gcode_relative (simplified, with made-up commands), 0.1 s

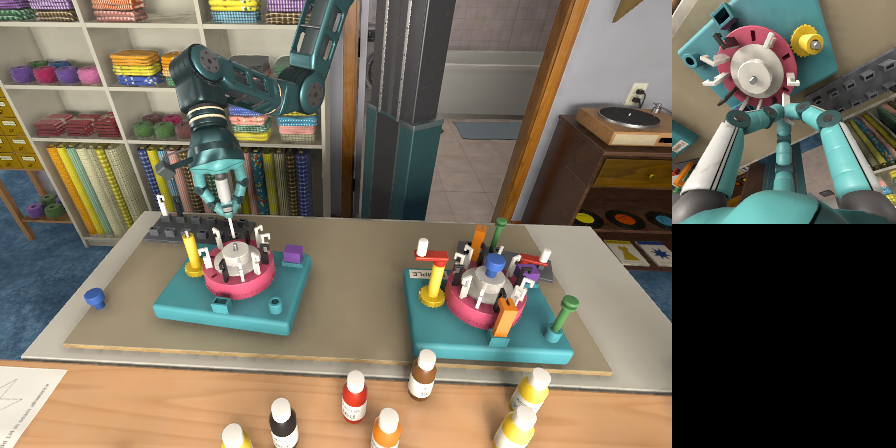R 472 235 174, -1 0 -100, -14 -99 0, 1, tips 0 -8 152, 8 5 152, -8 5 152. Base. Camera 570 830 559, -39 -70 -59, -87 49 0

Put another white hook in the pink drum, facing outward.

G91 G1 X0.2 Y0.6 Z-0.6 A0.0 B0.0 C0.0 S0.0
